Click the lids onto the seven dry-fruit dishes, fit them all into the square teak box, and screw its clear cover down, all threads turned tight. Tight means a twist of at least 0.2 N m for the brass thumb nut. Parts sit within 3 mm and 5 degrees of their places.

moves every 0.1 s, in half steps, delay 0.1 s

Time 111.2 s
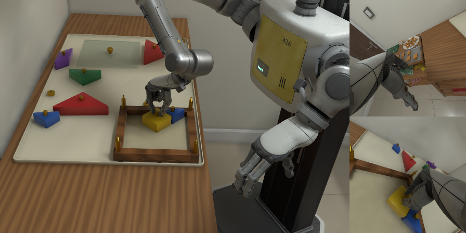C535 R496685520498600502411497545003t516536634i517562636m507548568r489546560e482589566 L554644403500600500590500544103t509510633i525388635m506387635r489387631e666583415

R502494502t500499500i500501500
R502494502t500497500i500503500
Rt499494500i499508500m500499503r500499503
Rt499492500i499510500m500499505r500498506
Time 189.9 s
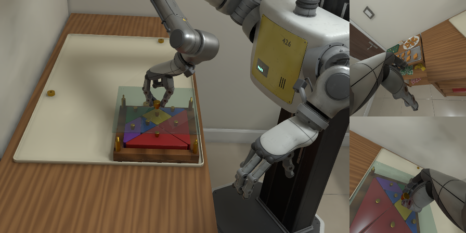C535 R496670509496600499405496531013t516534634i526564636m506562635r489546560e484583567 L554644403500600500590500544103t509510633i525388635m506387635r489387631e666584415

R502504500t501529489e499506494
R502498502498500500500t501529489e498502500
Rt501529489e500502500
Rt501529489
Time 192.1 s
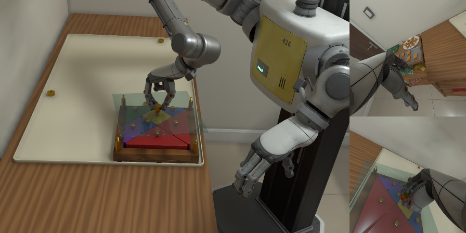C535 R496671508495600498405496532011t516534634i532562635m506561635r489546560e484583566 L554644403500600500590500544103t509510633i525388635m506387635r489387631e666584415

Rt501528489i488478489
Rt501528489
R502506502502500500500t501525491i493477490m501497499
R502522502504500499500t501523492m501499500
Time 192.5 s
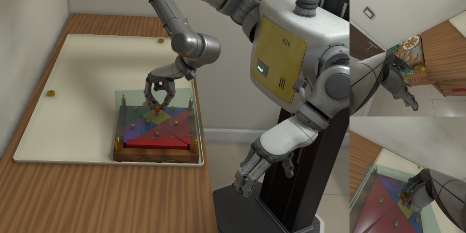C535 R496671508495600499405496532010t516535634i531563636m506560634r489546560e484583566 L554644403500600500590500544103t509510633i525388635m506387635r489387631e666584415

R502530502505500497500t500522493i492479491
R500526502505500497500t500521493i498480492m501500500
R500526502505500497500t500521493m501502501
R500528502t502522493i498485495m500496497
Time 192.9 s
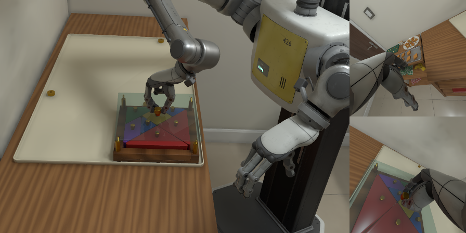C535 R496674508497600502405496532012t516534634i525566636m507558633r489546560e484586563 L554643403500600500590500544103t509510633i525388635m506387635r489387631e666583415

R500530502t502521493
R499530504t502521493
R500530502t501511497i499492498m500498500
R500526502t500500501i499500500m500501501
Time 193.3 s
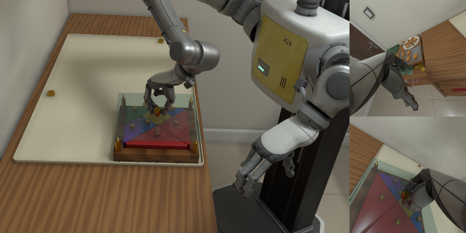C535 R497675508497600503405496532012t516534633i526566636m507558631r489546560e483587563 L554644403500600500590500544103t509510633i525388635m506387635r489387631e666584414

Rt500499500
Rt500499500i499501500m500502501
Rt500498500m500502501
Ri500502500m500503501
Rt499494501i500506500m501507502r500500501
R500524502t498489501i500512500m501517503r500498505
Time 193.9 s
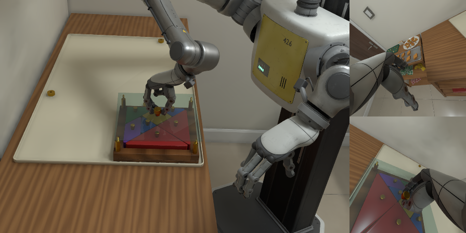C535 R497676508497600502405496532014t516533633i525567636m506560632r489546560e483587563 L554644403500600500590500544103t509510633i525388635m506387635r489387631e666584414

Rt497483502i500516500m501523503r500499506
Rt497480502i500518500m500516502r500499506
Rt496478502i500516500m500506500r500499506
Rt496476502i500511500m500500501r500499505
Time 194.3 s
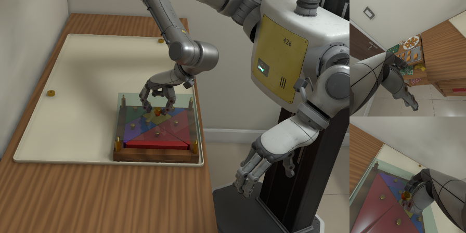C535 R496676508498600502405497532033t516531632i525581635m507581635r489545567e483587563 L554644403500600500590500544103t509510633i525388635m506387635r489387631e666584414

Rt496475503m500500501
R504518501t498493503i501500501
Rt499504501i500492500m500497499r500500498
R506516501t500512498i500488499m500493498r500500497
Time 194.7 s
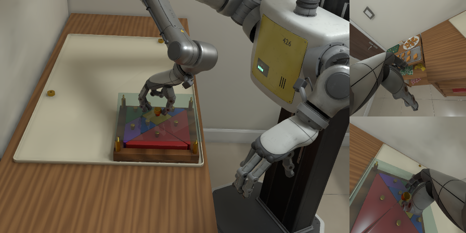C535 R496676508498600502405497532038t515529632i525588635m507580635r489544571e483587564 L554644403500600500590500544103t509510633i525388635m506387635r489387631e666584414

Rt500514497i499487499m499491498r500500497
Rt500510498i499491499m500495499r500500497
R497514504t499505500i500495500m500499500r500500497
Rt499501501i500498501m500502501r500500497
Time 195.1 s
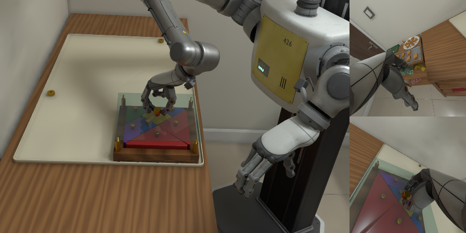C535 R497676507497600503405497531023t516535631i525578634m507571633r489544567e483587563 L554644403500600500590500544103t509510633i525388635m506387635r489387631e666584414

Rt499499502r500501497
R497512504t499497502i501502501m500503502r500501497
R497506504t499496502i501503501m500503501r500501499
R497500504t499495501i501504500r500500501
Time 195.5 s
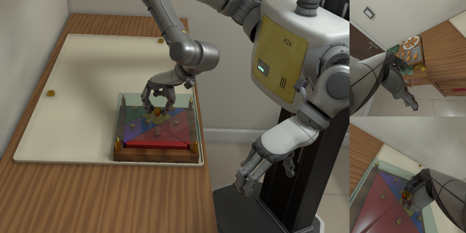C535 R497676508498600502405497532025t516534632i525577635m507574635r489545563e483587563 L554644403500600500590500544103t509510633i525388635m506387635r489387631e666584414

R499498504500500500500t499495501m500502500r500500503
R502496502496500499500t498489501i500499500m500503500r500499506
R500494498496500497500t498487501i500500501m500504500r500499506
R501494496496500497500t499492500r500499505
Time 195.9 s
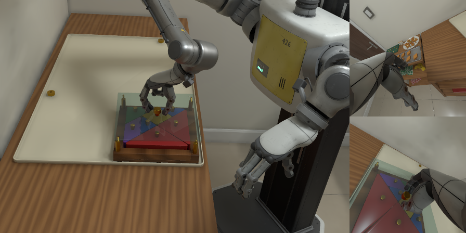C535 R496675507499600501405498532036t515526634i526579635m507578635r489544567e483587564 L554644403500600500590500544103t509510633i525388635m506387635r489387631e666584415

Rt500498500i500501500
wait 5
R501500504
hold
R502500502
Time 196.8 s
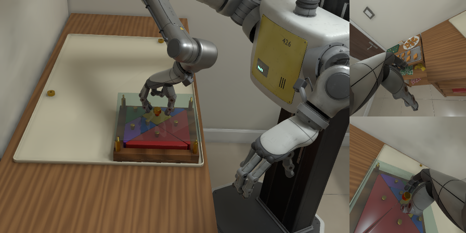C535 R496675507500600500405500532042t514521634i526580635m507580635r489544571e483587565 L554644403500600500590500544103t509510633i525388635m506387635r489387631e666584415

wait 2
R497500504t501504500i500496500m500497500
R495500503t501505500i500495500m500496500
Rt501505500i500495500m500496500
Rt501504500i500495500m500496500
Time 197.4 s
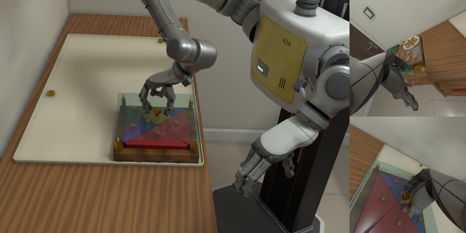C535 R496675507500600500405500532036t514524634i526577636m507578635r489544571e483587565 L554644403500600500590500544103t509510633i525388635m506387635r489387631e666584415

R502498502t501503500i500495500m500496500
Rt500503500i500495500m500496500
Rt501503500i500494500m500496500
Rt501503500i500495500m500496500
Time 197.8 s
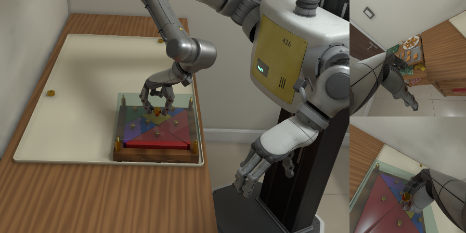C535 R496675507500600500405500532027t515529634i526571636m507573635r489544571e483587565 L554644403500600500590500544103t509510633i525388635m506387635r489387631e666584415

Rt501504500i500494500m500496500
Rt500501500i500494500m500496500
Rt500499500i500499499m500496500
Ri499500499m500496500
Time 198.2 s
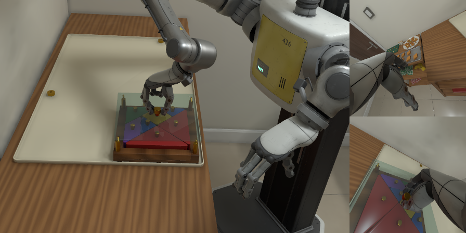C535 R496675507500600500405500532020t515531634i526565636m507568635r489544571e483587565 L554644403500600500590500544103t509510633i525388635m506387635r489387631e666584415

R502496502t500499500m500496500
R502492502m500498500
R501488504500502500500t501509498i499496499m500497498r500500499
R503488507500504500500t501516496i499493498m500495497r500500497
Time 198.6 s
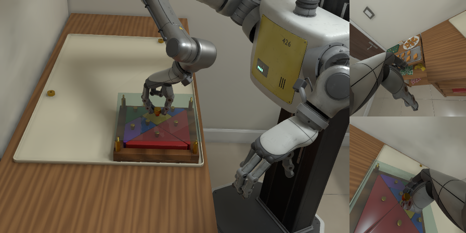C535 R496674507500600500405500532020t515529634i525566635m507565636r489544571e483586565 L554644403500600500590500544103t509510633i525388635m506387635r489387631e666584415

R503492507500504500500t501515496
R501494504500504500500t501515496i499491497m500495498r500500497
Rt501516495i499490496m500494497r500500497
Rt501518494i498489496m499493497r500500497
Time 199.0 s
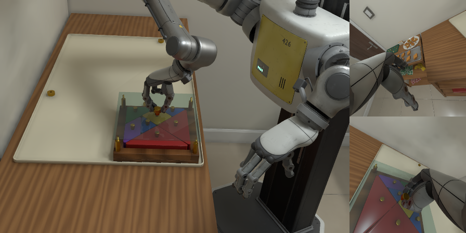C535 R496673507500600500406500535015t516533634i526565635m507564634r489544568e483586565 L554644403500600500590500544103t509510633i525388635m506387635r489387631e666584415

Rt501520494i498488496m499492497r500500497
Rt501520493r500501497
R501496504t501521494i498487496m500492497r500501497
Rt501521493i497486495m500491496r500501497
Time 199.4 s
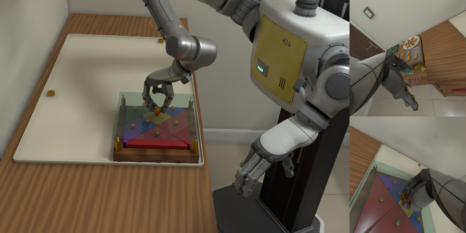C535 R496673507500600501406500535014t516533634i526565635m506563634r489544564e483586565 L554644403500600500590500544103t509510633i525388635m506387635r489387631e666584415

R503496505500502500500t501521493r500501498
R503498505t501521493
R501500504t501521493r500501499
R501502504t501521493m500492496r499501499
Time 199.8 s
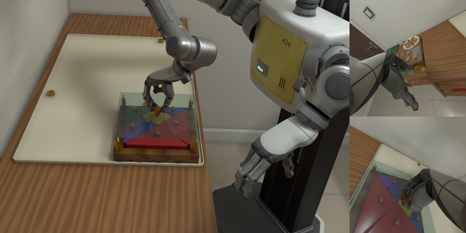C535 R496673508500600501407500536014t516533634i526565635m506563634r489545561e483586565 L554644403500600500590500544103t509510633i525388635m506387635r489387631e666584415

R502502502t501521493
R502502502t501521493
R502502502t501521493
R502498502t501521493
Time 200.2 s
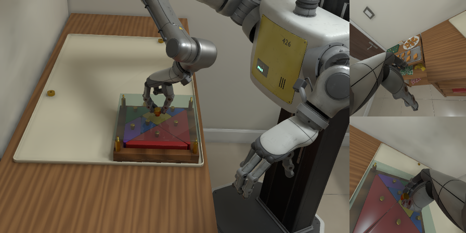C535 R496674508500600501407500536014t516533634i526565635m507563634r488546560e483587565 L554644403500600500590500544103t509510633i525388635m506387635r489387631e666584415

Rt501521493
Rt501521493
Rt501521493
Rt501521493m500492497
R501500504t501521493
R501506504t501521493
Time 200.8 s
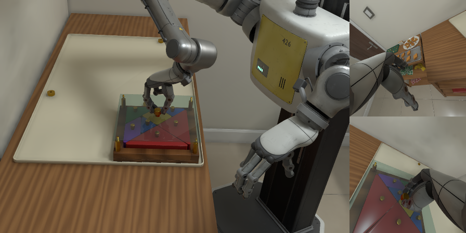C535 R496675508500600501407500536014t516533634i526565635m507563635r488546560e483587565 L554644403500600500590500544103t509510633i525388635m506387635r489387631e666584415

R499510504t501521493
R500510502t500516495i498489496m499494497
Rt500505499i499496499m500498499
Rt500499500i500501500m500501500
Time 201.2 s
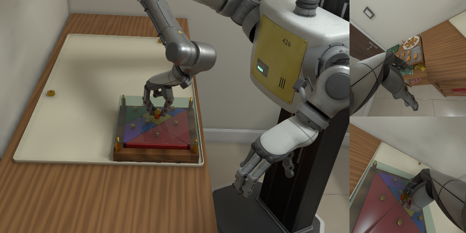C535 R496677508500600501407499536014t516533634i526565635m507563635r488546560e482588564 L554644403500600500590500544103t509510633i525388635m506387635r489387631e666584415

R501496504
R501494504i500501500m500501500
R502494502t500500499i500501500m500501500
R502494502t500498500i500503500m500503500
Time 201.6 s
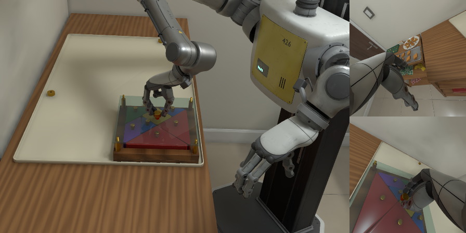C535 R496677508500600501407499536018t515531634i526567636m507564635r488546560e482588564 L554644403500600500590500544103t509510633i525388635m506387635r489387631e666584415

Rt499494500i500508500m500509500r500499503
Rt499491500i500510499m500512500r501498506
Rt498489500i500511500m500513500r501497507
Rt499493500i500507500m500509500r501498507
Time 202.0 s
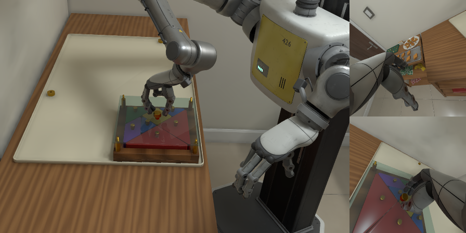C535 R496676508500600501407500536031t515526634i526574636m507572635r489545563e483588565 L554644403500600500590500544103t509510633i525388635m506387635r489387631e666584415

Rt500498500r500499505
hold
R500494502t500501500
R502478502r500500501
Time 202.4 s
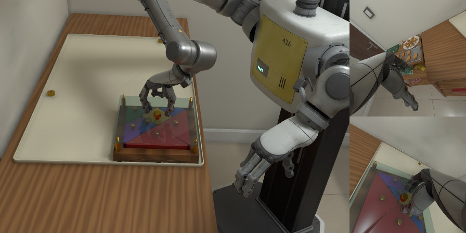C535 R496676508500600501407500536044t514520634i526581636m507581635r489543570e483588565 L554644403500600500590500544103t509510633i525388635m506387635r489387631e666584415

R501464504
R500462510498494500500
R497466518500486500500t500502500i500497500m500498500e505468531
R493474527500478500500i500498500m500499500e501474545
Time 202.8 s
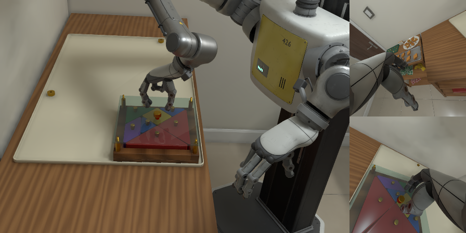C535 R496670509500600500406500534044t514520634i526581636m507581635r489543571e483584568 L554644403500600500590500544103t509510633i525388635m506387635r489387631e666584415

R492480535500470500500t501509499i499495499m500496499r500501499
R491486541500466500500t500501500i500499500m500499500r500501500
R491490543500464500500t500504500i500497500m500498500
R491494543500464500500t499497501i500501501m500500501r500500501
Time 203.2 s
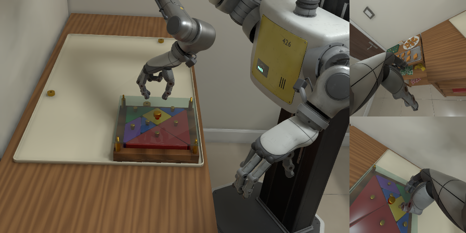C535 R494666515500600500401500513035t515526634i525577635m507578635r489544571e483579580 L554644403500600500590500544103t509510633i525388635m506387635r489387631e666584415

R491496543500464500500t500499500
R491498543500464500500i500501500
R491498545500464500500
R491498545500464500500
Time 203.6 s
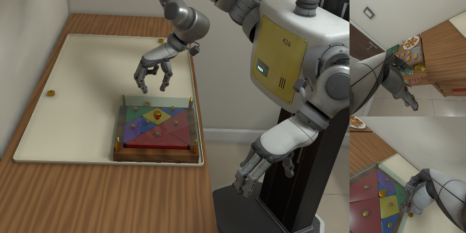C535 R492665524500600500401500485037t514524634i525578636m507578636r489544571e482579598 L554644403500600500590500544103t509510633i525388635m506387635r489387631e666584415

R491500543498464500500
R491500543498464500500e523508597
R491500543500464500500
R491504543500464500500
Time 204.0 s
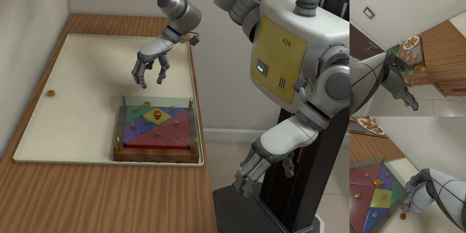C535 R490665533499600500409499458037t514524634i526577636m507578636r489544571e486581620 L554644403500600500590500544103t509510633i525388635m506387635r489387631e666584415

R491510543500464500500
R491518543498464500500
R491528543498466500500
R492542539500468498500
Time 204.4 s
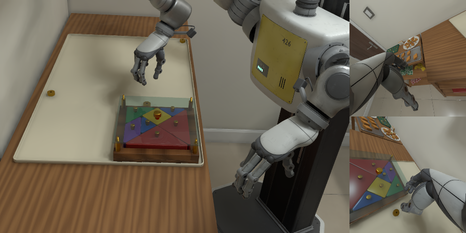C535 R488668542499600500424499435037t514524634i526577636m507578636r489544571e493585639 L554644403500600500590500544103t509510633i525388635m506387635r489387631e666584415

R493552531500474498500
R496556522500482500500
R498556514500490500500
R501554506500496500500e482518487
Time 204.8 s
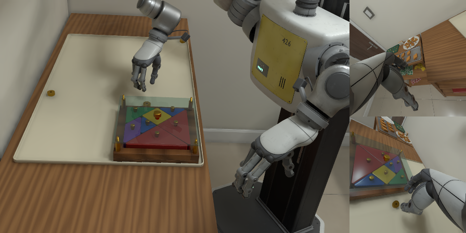C535 R486679549500600500438500421037t514524634i526577636m507578636r489544571e496592648 L554644403500600500590500544103t509510633i525388635m506387635r489387631e666584415

R502548502
R502538500
R502528502
R502514502
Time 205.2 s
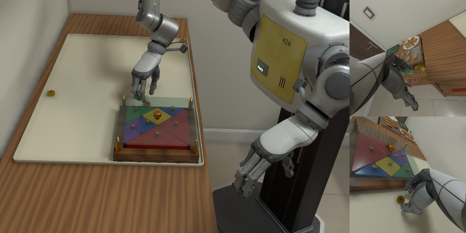C535 R486689550500600500440500420037t514524634i525577636m507578636r489544571e493596646 L554644403500600500590500544103t509510633i525388635m506387635r489387631e666584415

R502502500
R502498498500498500500
hold
Ri501501500
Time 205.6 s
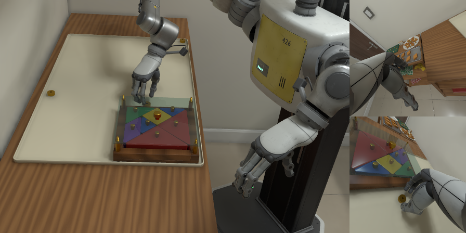C535 R486691550500600499440500420037t514524634i525577636m507578636r489544571e492597645 L554644403500600500590500544103t509510633i525388635m506387635r489387631e666584415

R502502500i501502500
R502512498
R503522496t500501500i500498500m500497500
R501526496t501505501i500495500m500494500
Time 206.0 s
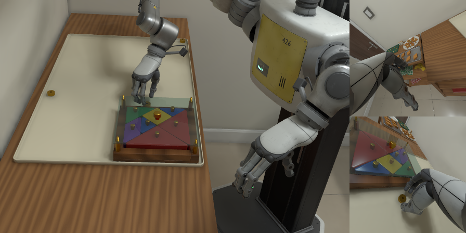C535 R486692550500600499440499420037t514524634i525576635m507578636r489544571e492598645 L554644403500600500590500544103t509510633i525388635m506387635r489387631e666584415

R501522496t501508501m500491500
Rt501504500i500495500m500494500
Rt501505500i500495500m500494500
Rt501506499i500497500m500497499
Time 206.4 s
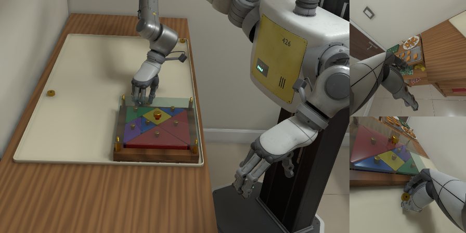C535 R486697549500600500440500420024t515530635i525571635m507570636r489544571e489601643 L554644403500600500590500544103t509510633i525388635m506387635r489387631e666584415

Rt502517495i499493498m500493497r500500497
R502500500t503526491i498489496m499489495
Rt502522492i499490496r500500497
Rt501519494i499489497r500500497
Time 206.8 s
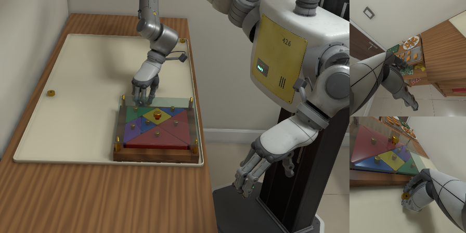C535 R486697549500600500440500420018t516534634i525569635m507568635r489544569e489601643 L554644403500600500590500544103t509510633i525388635m506387635r489387631e666584415

R502496502t501518494r500500497
R502492502t501517494i498490497r500500497
R502488502t501516495m500491497r500500497
R502482500t500515495i498492497m500492497r500501497
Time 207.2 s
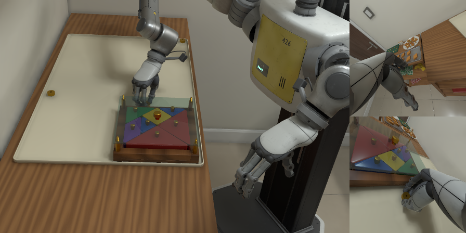C535 R486696549500600500440500420017t516534634i526568635m506567635r489544566e490601644 L554644403500600500590500544103t509510633i525388635m506387635r489387631e666584415

R500482500t500514496m500493498r500501497
R500490502t500514496r500501497
R502496502t500514496i499493498m500494497r500501498
R502498500t500513496
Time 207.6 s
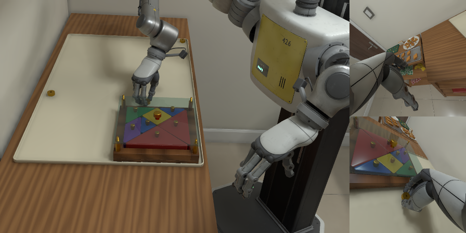C535 R486693549500600500440500420018t516534634i526568635m506567635r489545562e491599644 L554644403500600500590500544103t509510633i525388635m506387635r489387631e666584415

Rt500513496r500502499
Rt500514496
Rt500515496
Rt500515496m500493498
R502498498t500515496i498492498
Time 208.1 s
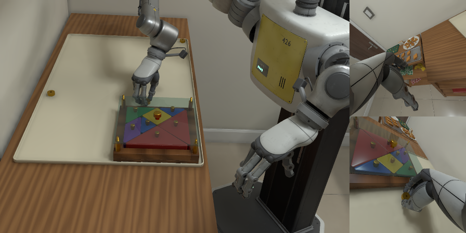C535 R486693549500600500440500420018t516534634i526568635m506567635r489547560e491599644 L554644403500600500590500544103t509510633i525388635m506387635r489387631e666584415

Rt500514496
Rt499513496i499494498m500494497
Rt499511497i499495498m501495498
Rt499510497m501496498
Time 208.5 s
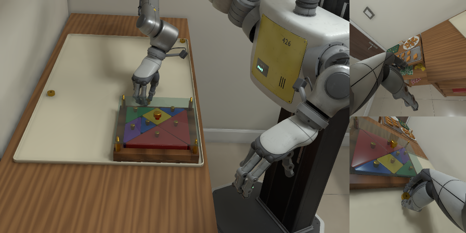C535 R486693549500600499440500420018t516533634i525568635m506567635r489547560e491599644 L554644403500600500590500544103t509510633i525388635m506387635r489387631e666584415

R500486500t499510498i499496499
R500468500t499511497
R502450498t499512497i499495499
R504440499t499511497e519466509
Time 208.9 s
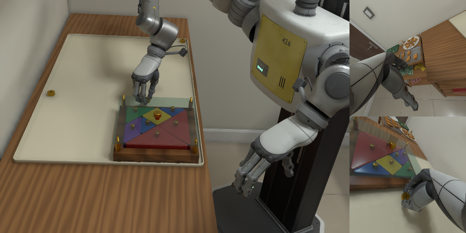C535 R486690549500600499440500420019t516533634i525568635m507568635r489547560e492597645 L554644403500600500590500544103t509510633i525388635m506387635r489387631e666584415

R507438493t499510497e515466505
R511436484500498500500t499509497e511470498
R517440470500494500500t499509498m500496499e501474484
R525444458500492500500t499509498e489476470
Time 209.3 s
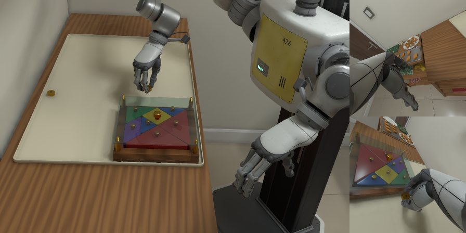C535 R487677547500600500441499419019t516533634i525568635m507568635r489547560e495590646 L554644403500600500590500544103t509510633i525388635m506387635r489387631e666584415

R533452447500490500500t499511497i499494498m500495498e479474452
R539460435498488500500t499511497i499495498e474472437
R544470428498486500500t499510497m500496498e468476422
R547478423500486500500t498509497e466478411
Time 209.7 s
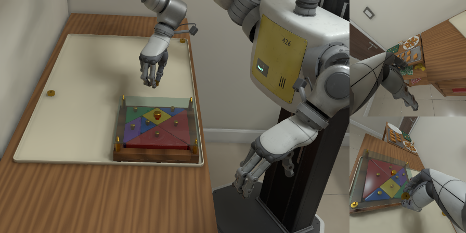C535 R494667535500600499447499415018t516533634i526568635m507568635r489547560e492584637 L554644403500600500590500544103t509510633i525388635m506387635r489387631e666584415

R550486417498486500500t499510497e466482399
R553492413498484498500t499513496i499494498m500495498e471488394
R553496413498484500500t499516495i499492498m500493498e475490391
R552500415498484500500t499517495e481496392
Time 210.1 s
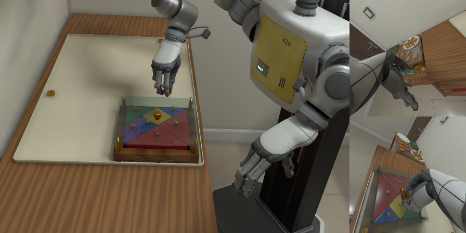C535 R504663517500600499457500410018t516533634i526568635m507568635r489547560e485580615 L554644403500600500590500544103t509510633i525388635m506387635r489387631e666584415

R550500417498484500500t499517495i498491498e487500394
R547504421498486500500t499515495m499493497e492504401
R545506426496486499500t499514496i498492497e499508409
R542510432496486499500t498512497i499493498m500494498
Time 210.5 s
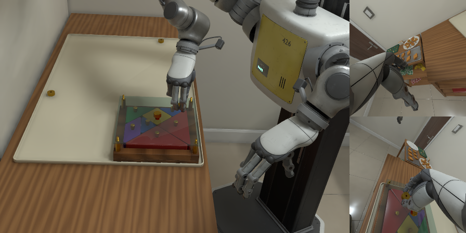C535 R515664498501600500468500405018t516534634i526568635m507568635r489547560e482579591 L554644403500600500590500544103t509510633i525388635m506387635r489387631e666583415

R536516439498488500500t498512497
R533522447498490500500t498512496m500495498
R522524463498494500500t498511497i499494498
R511526482498496500500t498510497i499495498m500496498
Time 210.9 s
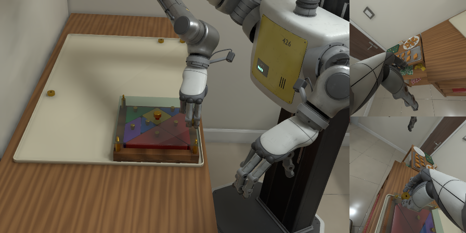C535 R524668483501600499477499403018t516533634i526568635m507568635r489547560e483582574 L554644403500600500590500544103t509510633i525388635m506387635r489387631e666584415

R505518497t498509497
R502506502t498510497
Rt498513496i498493498m500494498
Rt499516496i498492498m500493498
